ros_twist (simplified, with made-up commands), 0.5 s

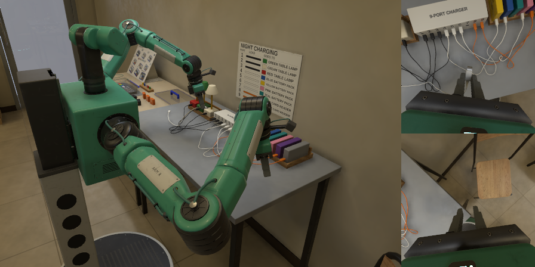R 427 -486 216, 21 -14 -97, -57 -82 0, 25. L 562 106 204, 23 -9 -97, -37 -93 0, 15. Base. Camera -145 -1023 723, 47 76 -45, 85 -52 1

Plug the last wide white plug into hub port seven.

right_twist: {linear: {x: 0.000, y: -0.001, z: 0.000}, angular: {x: 0.00, y: 0.00, z: 0.00}}
right_gripper: {position: 0.025}
left_twist: {linear: {x: 0.163, y: -0.081, z: -0.156}, angular: {x: -0.03, y: -0.14, z: 0.58}}
left_gripper: {position: 0.000}
cmd_vel: {linear: {x: 0.000, y: 0.000}, angular: {z: 0.000}}
